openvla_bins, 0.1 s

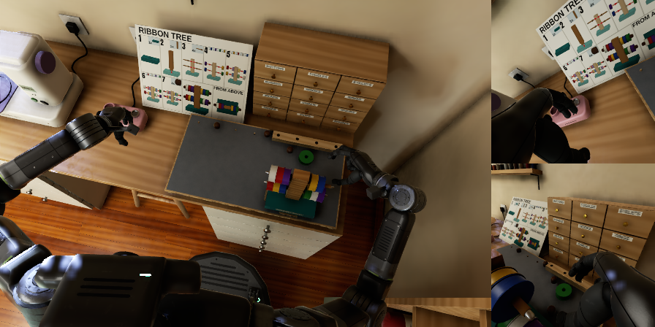R 264 16 950, -59 17 79, -7 -99 15, 58, tips 15 10 125, 24 83 126, 7 84 125, -10 40 65, -21 40 59. L -369 -98 988, 0 39 92, 3 92 -39, 58, tips 15 -10 124, 24 -83 125, 6 -83 126, -10 -40 66, -21 -39 59. Base. Camera 1059, 0 -39 -92

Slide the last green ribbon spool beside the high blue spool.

126 122 129 131 138 117 156 128 128 128 128 128 128 128 128 128 128 128 128 128 128 128 128 128 128 128 128 128 154 128 128 128 128 128 128 128 128 128 128 128 128 128 128 128 128 128 128
